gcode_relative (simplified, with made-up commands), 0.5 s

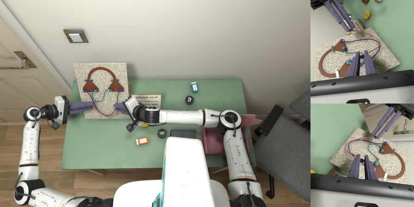R 510 214 155, 42 65 -63, 56 36 75, 14. L 523 352 148, 36 -74 -56, -56 31 -77, 14. Base. Camera 106 46 1165, 38 -1 -92, -3 -100 0

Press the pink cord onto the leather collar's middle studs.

T1 G91 G1 X6.6 Y12.3 Z-4.9 A-0.2 B-1.8 C-1.2 S0.4
T2 G91 G1 X2.2 Y4.5 Z1.1 A0.5 B-1.4 C-0.8 S0.0
